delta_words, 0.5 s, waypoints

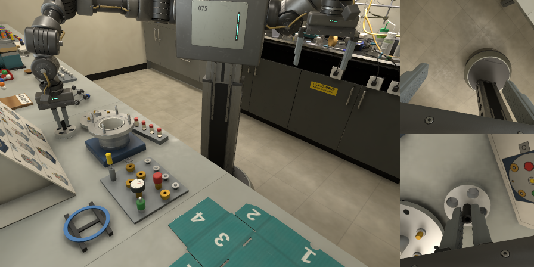R -486 468 791, 0 100 0, -89 0 -45, 13. L 330 193 681, 0 100 0, -97 0 26, 110. Base. Camera 517, 1 53 85, 100 -3 0

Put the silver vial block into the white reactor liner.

R right 30 up 105 near 13 tipaway 0 close 13 L right 0 B500500500
